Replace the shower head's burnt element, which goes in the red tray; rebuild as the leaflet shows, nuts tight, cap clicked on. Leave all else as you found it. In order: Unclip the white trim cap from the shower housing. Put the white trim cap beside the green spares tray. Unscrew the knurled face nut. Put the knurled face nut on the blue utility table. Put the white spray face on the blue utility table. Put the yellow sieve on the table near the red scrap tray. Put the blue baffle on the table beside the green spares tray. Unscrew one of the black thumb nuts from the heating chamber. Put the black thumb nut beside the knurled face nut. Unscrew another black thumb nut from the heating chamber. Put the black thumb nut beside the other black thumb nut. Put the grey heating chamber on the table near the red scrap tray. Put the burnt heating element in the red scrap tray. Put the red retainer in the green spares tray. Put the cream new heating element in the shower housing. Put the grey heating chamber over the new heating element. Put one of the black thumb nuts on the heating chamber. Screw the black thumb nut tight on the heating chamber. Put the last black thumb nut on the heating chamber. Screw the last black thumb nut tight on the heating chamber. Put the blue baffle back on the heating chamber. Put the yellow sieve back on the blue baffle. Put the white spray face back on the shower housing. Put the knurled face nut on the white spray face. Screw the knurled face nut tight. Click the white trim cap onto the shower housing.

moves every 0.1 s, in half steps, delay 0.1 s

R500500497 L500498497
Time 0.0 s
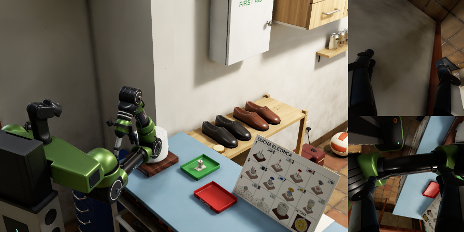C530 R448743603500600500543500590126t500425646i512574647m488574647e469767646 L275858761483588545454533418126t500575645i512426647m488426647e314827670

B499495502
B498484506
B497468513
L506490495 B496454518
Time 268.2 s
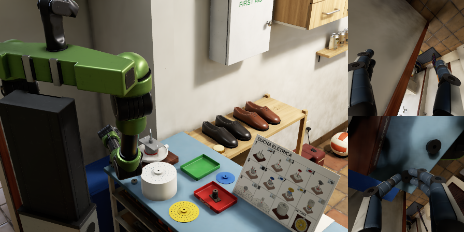C530 R425812675500600500473500404014t500483644i512513647m488515646e453745578 L289758729479588543463533413126t500575645i512426647m488426647e338727643

hold
hold
hold
hold
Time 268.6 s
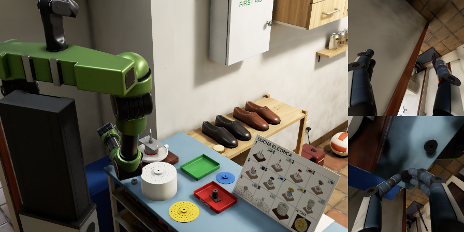C530 R425809675500600500473500404014t500483644i512513647m488515646e453745578 L289758729479588543463533413126t500575645i512426647m488426647e338727643

R515486493
R528470485500502500500
R551444476
R567424468500504500500
R580408462497506499500
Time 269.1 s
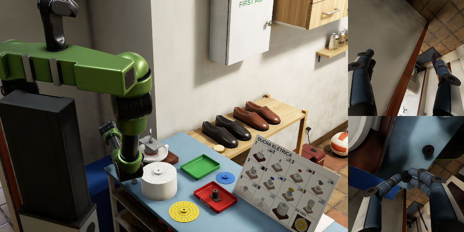C530 R428806674500600500473500404014t500483644i512513647m488515646e455746576 L289758729479588543463533413126t500575645i512426647m488426647e338727643

R588402460497508499500
R595398463496508500500
R600400471496508500500
R609406489494508499500
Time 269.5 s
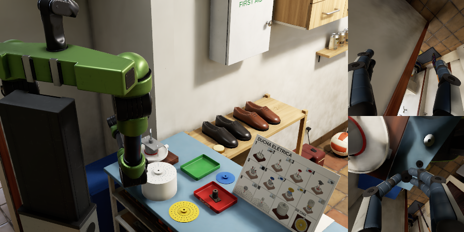C530 R441791668500600499469499405014t500483644i512513647m488515646e460749569 L289758729479588543463533413126t500575645i512426647m488426647e338727643

R616416509494508499500
R619430533494510499500
R620446550
R615472561497508499500
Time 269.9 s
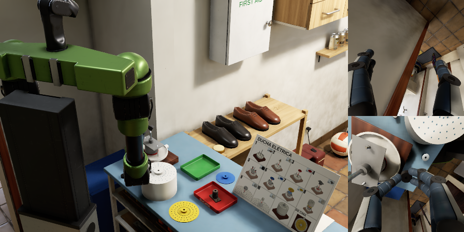C530 R458778668500600497465497406014t500483644i512513647m488515646e463748572 L289758729479588543463533413126t500575645i512426647m488426647e338727643

R604494563499506498500
R577518549
R549534531
R525530513500502500500
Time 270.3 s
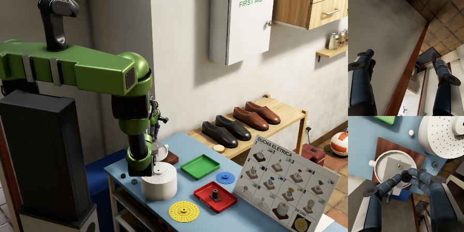C530 R474775678500600495462495408014t500483644i512513647m488515646e467745582 L289758729479588543463533413126t500575645i512426647m488426647e338727643

hold
hold
hold
hold
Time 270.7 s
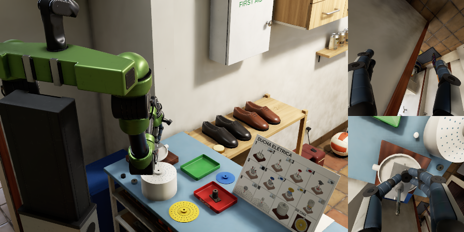C530 R477779680500600495461495408014t500483644i512513647m488515646e467745583 L289758729479588543463533413126t500575645i512426647m488426647e338727643

R501510497502500499500
R501516497
R501520497
R501516497
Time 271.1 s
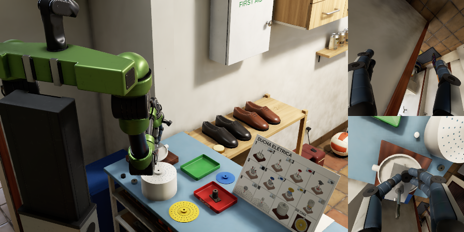C530 R477781680500600495461496408014t500483644i512513647m488515646e467745582 L289758729479588543463533413126t500575645i512426647m488426647e338727643

R501514497
R501512497
R502510499
R502508499
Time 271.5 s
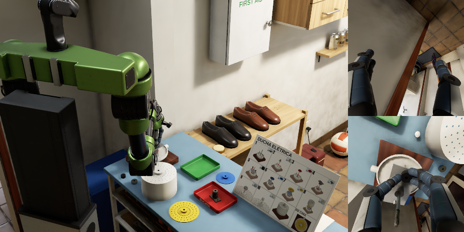C530 R477783680500600495461496408014t500483644i512513647m488515646e467745581 L289758729479588543463533413126t500575645i512426647m488426647e338727643

hold
hold
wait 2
R501502497t500512496i500487494m500489496
R501504497t500513496
